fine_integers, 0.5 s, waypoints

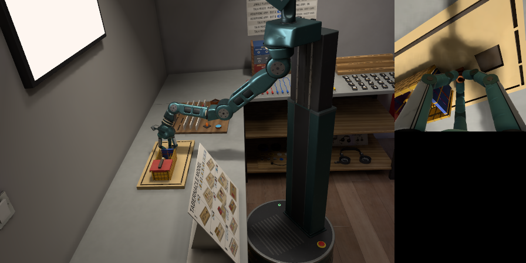R 556 -326 47, 1 1 -100, -100 -4 -1, 12, tips 0 -13 152, 12 7 152, -13 8 152. Base. Camera 957 1171 992, -31 -82 -48, -90 41 -11
55576,-32563,4677,-22614,21677,6,1157,0,-1279,15180,1206,696,15163,-1345,777,15175,0,0,0

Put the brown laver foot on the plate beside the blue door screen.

55581,-32584,4012,-22616,21680,-8,0,-100,-279,14680,-96,295,14464,157,-224,14174,9,1,0
